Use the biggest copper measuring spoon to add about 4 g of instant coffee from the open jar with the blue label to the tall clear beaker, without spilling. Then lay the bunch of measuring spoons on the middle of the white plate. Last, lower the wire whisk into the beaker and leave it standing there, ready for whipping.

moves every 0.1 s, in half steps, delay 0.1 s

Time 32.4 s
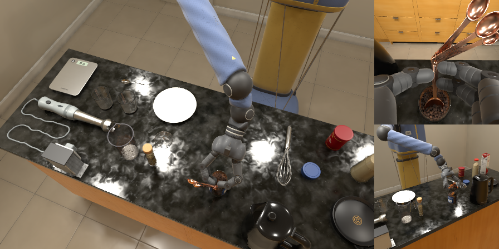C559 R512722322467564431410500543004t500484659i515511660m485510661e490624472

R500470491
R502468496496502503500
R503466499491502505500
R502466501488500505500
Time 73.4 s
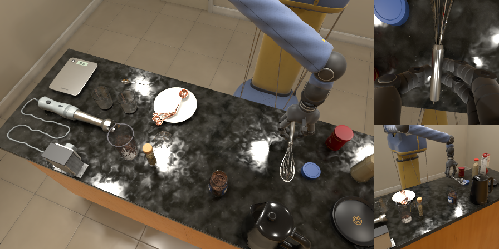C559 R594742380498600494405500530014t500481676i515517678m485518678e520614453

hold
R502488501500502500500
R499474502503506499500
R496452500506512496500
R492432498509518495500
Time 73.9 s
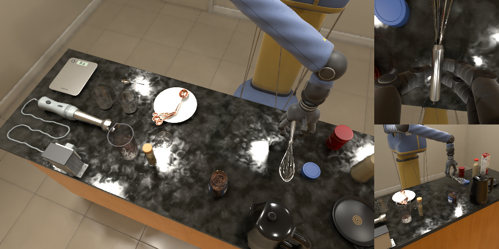C559 R593738380499600496406501534014t500481676i515517678m485518678e520611453

R487414496512524493500e503440508
R485402490513528491500e506426510
R484396488513528491500e512420512
R482398487515528492500e514430513
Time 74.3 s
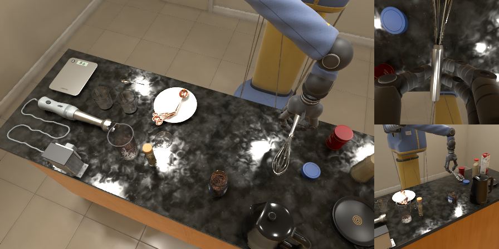C559 R590719379505600504414502551014t500481676i515517678m485518678e520595456

R477396482513528491500e516432512
R474402481513530491500e513448511
R470412479513532491500e511458510
R468424475512532488500e509466509
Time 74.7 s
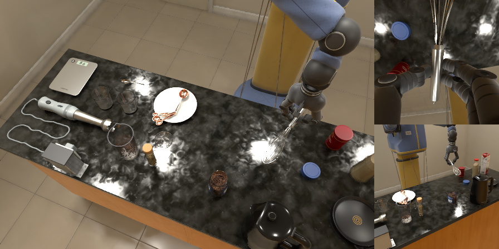C559 R584697375514598512428502569014t500481676i515517678m485518678e521582460

R462436473511530486500e498486508
R458448473510530485500e487506505
R455460474508532484500e484504506
R453468473508532484500e483506507
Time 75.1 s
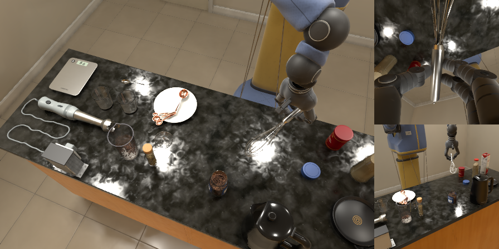C559 R575684368529595515447503585014t500481676i515517678m485518678e518579463

R449472473507532486500
R445472471507532486500
R441474471506532483500
R436476471504532482500
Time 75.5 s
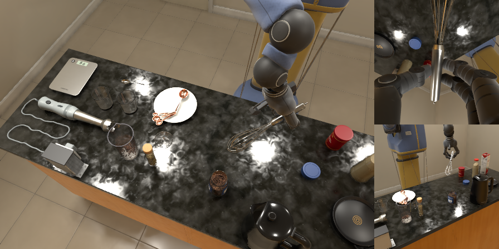C559 R563678362543589512470502595014t500481676i515517678m485518678e511584466

R433476474503530484500
R430478475503530484500
R429476477500532482500
R425476481497532483500
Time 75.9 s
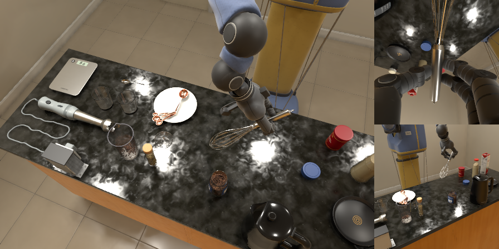C559 R549674356555583504491501600014t500481676i515517678m485518678e504589468

R418476485497532483500
R418476485497532483500
R418480487495532482500
R414480489495532482500
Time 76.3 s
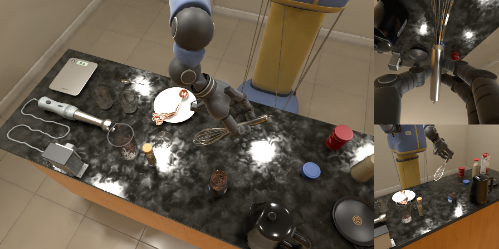C559 R528668350565574485519502598014t500481676i515517678m485518678e486600479

R410480492495532482500
R411480495493532483500i500481492
R411482501492532485500
R409482505492534485500e446566556
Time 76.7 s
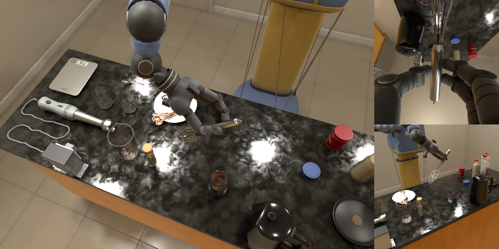C559 R508665348568564466543502590014t500481676i515517678m485518678e473610492

R408482506490534484500e448568561
R409484509487532485500
R409484513486532487500
R411484519486532487500
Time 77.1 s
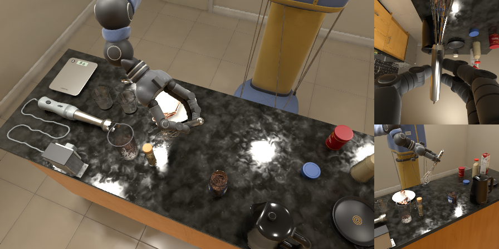C559 R486661348564554445564502577014t500481676i515517678m485518678e460624508

R412486521486532487500
R413486522484532488500
R414486525484532488500
R414488527486532489500
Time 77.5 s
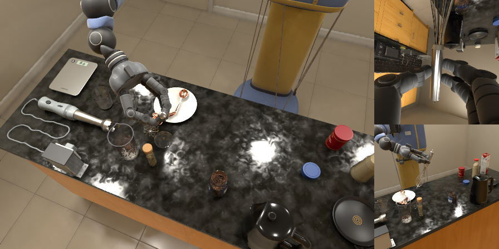C559 R465658352552541426581502558014t500481676i515517678m485518678e452637527

R414492530485532490500
R417498533483532489500
R421504535482532491500
R425508535483532494500
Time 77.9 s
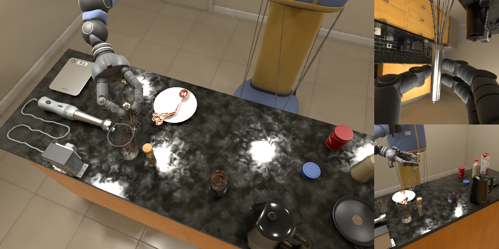C559 R444658359535529411593500536014t500481676i515517678m485518678e447648544

R437508534485530495500e492536563
R448510530485524495500
R464508523487518498500
R482504514494512499500
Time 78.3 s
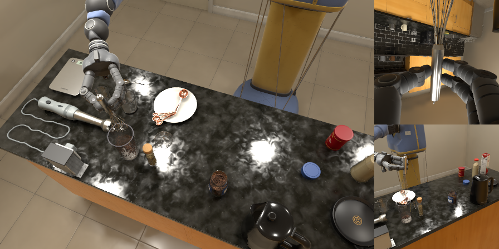C559 R430660365518519403598500518014t500481676i515517678m485518678e446653555

R495498506
R501498503
hold
hold
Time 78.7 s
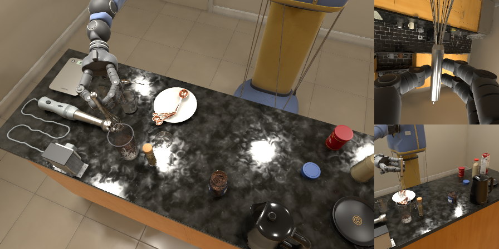C559 R427661366513516402599500513014t500481676i515517678m485518678e446655558

hold
hold
R506494501
R509494500
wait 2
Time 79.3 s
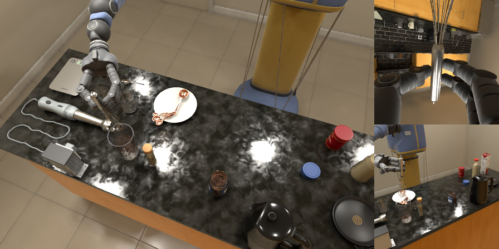C559 R427660366513516402599500513014t500481676i515517678m485518678e446655558

hold
R504506502
R501520503498500499500
R501538503
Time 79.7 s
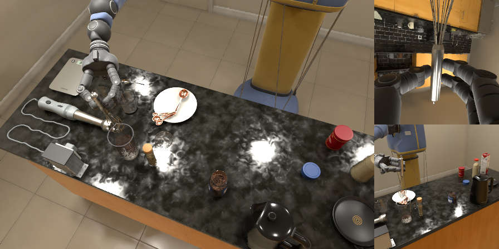C559 R428662366513516402599500513014t500481676i515517678m485518678e446656558

R498552504497500501500t500520492
R499558502
R499558502500500500500
R501554498502500501500
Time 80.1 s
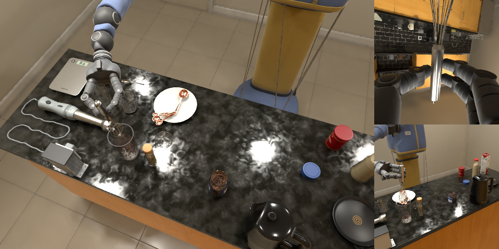C559 R427673367513515402599500513014t500481676i515517678m485517678e447660558

R502550496504502502500
R505546494506502501500
R506544492506500501500
R504544491508500502500
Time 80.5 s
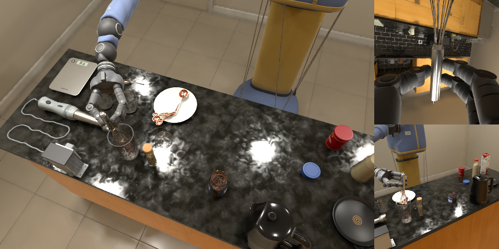C559 R427686365513518403599500513014t500481676i515517678m485517678e448665556

R504546493508500502500
R504544493508500502500
R504542493508500502500e506504474
R505532494506500501500e506502478
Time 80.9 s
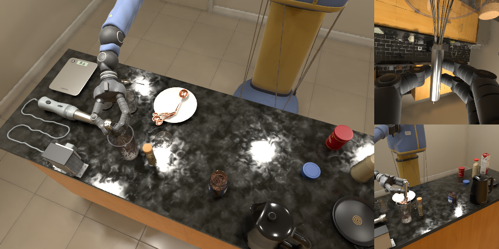C559 R427696364513523404599500513014t500481676i515517678m485517678e449666553

R504522495504502500500
R504516497
R504512500504500502500
R504512500
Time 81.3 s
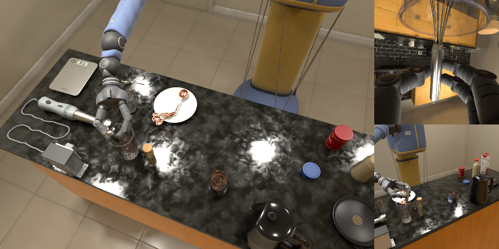C559 R427704362512527404599500513014t500481676i515517678m485517678e450667550

R505508498502500501500
R505504498
hold
hold
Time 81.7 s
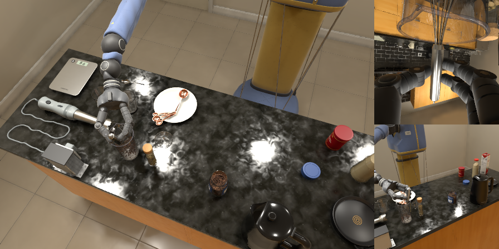C559 R427706362512528405599500513014t500481676i515517678m485517678e450667549

hold
hold
hold
R501496503
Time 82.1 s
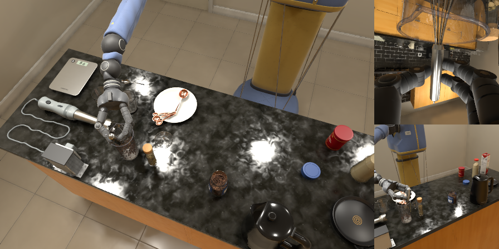C559 R427706362512528405599500513014t500481676i515517678m485517678e450667549

hold
hold
hold
Rt500515494i500486494m500486495
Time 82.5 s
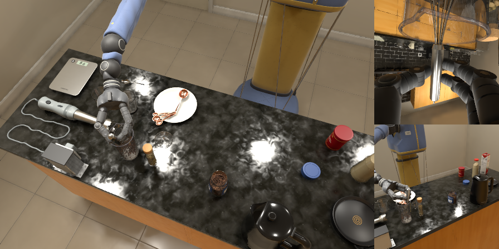C559 R427706362512528405599500513014t500481676i515517678m485517678e450667550

Rt500505498i500495498m500495498
Rt500499500i500501500m500501500
Rt500498500i500502500m500502500
Rt500497500i500503500m500503500
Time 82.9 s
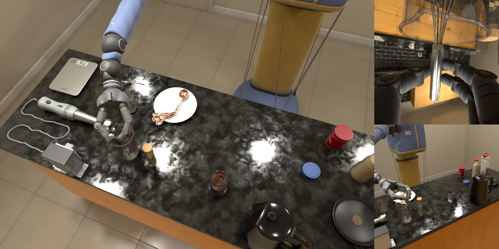C559 R427706362512528405599500513017t500479676i515519678m485519678e450667550

Rt500496500i500504500m500504500
Rt500488500i500513500m500512500
Rt500488500i500514500m500514500
Rt500490500m500511500
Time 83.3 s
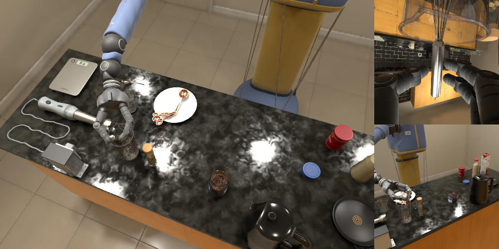C559 R427706362512528405599500513033t500471676i515526678m485526678e450667550

hold
hold
hold
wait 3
R501492512
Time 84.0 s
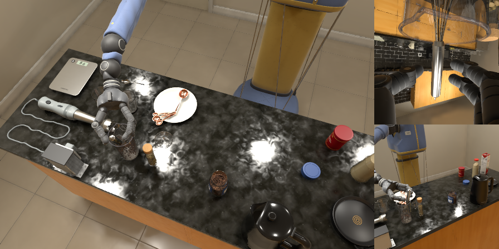C559 R427706362512528405599500513048t500464676i515534678m485534678e450667549

R499488524
R497482543
R496476558
R494468566
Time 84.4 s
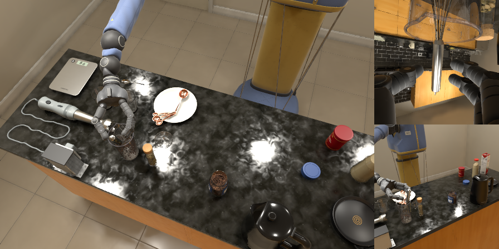C559 R426704369512528405599500513048t500464676i515534678m485534678e448665559

R494460566
R495454564
R495456560
R498466546
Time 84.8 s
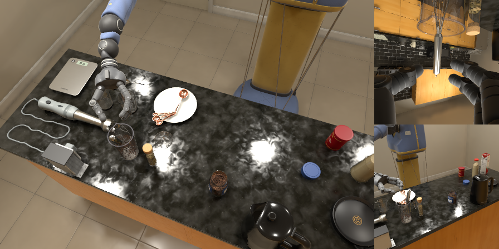C559 R424695383512528405599500512048t500464676i515535678m485534678e445660573

R500478527
R502488510
hold
hold
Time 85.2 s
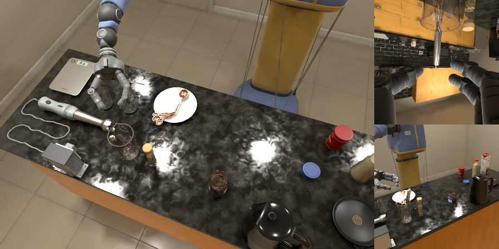C559 R423692388512528405599500513048t500464676i515534678m485534678e445658576

hold
hold
R504496502
R504496502
hold
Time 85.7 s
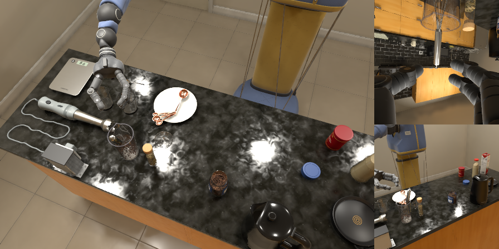C559 R423692388512528405599500513048t500464676i515534678m485534678e445658576

hold
hold
hold
hold
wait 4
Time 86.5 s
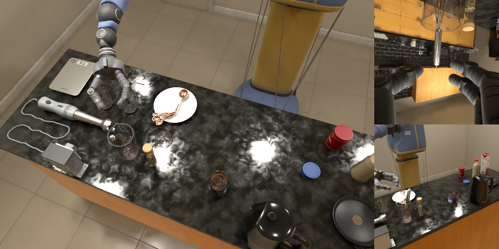C559 R423692388512528405599500513048t500464676i515534678m485534678e445658576

hold
hold
hold
hold
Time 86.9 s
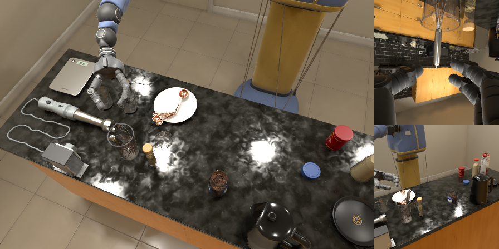C559 R423692388512528405599500513048t500464676i515534678m485534678e445658576

hold
hold
hold
hold
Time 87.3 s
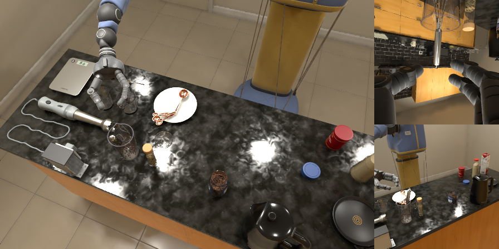C559 R423692388512528405599500513048t500464676i515534678m485534678e445658576

done
